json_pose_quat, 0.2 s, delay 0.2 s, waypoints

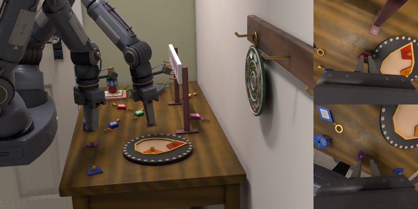R 311 -103 77, 0 -1 -100, 58 -81 0, 25. L 497 -35 58, 13 4 -99, 28 -96 -1, 11. Base. Camera 447 -1550 603, 5 95 -31, 100 -6 -5
{"right": {"position": [0.311, -0.103, 0.077], "rotation": [0.002, 0.952, 0.305, -0.002], "gripper": 0.025}, "left": {"position": [0.497, -0.035, 0.058], "rotation": [0.012, -0.988, -0.140, -0.067], "gripper": 0.011}, "base": [0.000, 0.000, 0.000]}

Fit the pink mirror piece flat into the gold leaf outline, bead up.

{"right": {"position": [0.304, -0.086, 0.063], "rotation": [-0.001, 0.940, 0.342, 0.002]}, "left": {"position": [0.495, -0.063, 0.073], "rotation": [-0.007, -0.994, 0.092, -0.066], "gripper": 0.008}}
